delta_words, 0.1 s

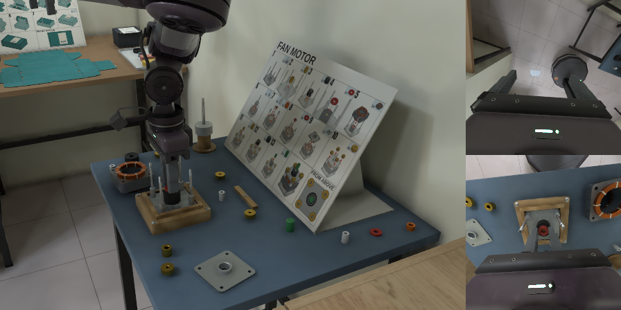R -121 477 810, 0 100 0, -43 0 90, 21. L -517 236 1340, 0 100 0, 66 0 -75, 110. Base. Camera 546, 0 46 89, 100 0 0

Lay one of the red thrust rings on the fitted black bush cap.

R right 1 down 1 tipaway 0 close 21 L right 0 tipaway 0 B500500500
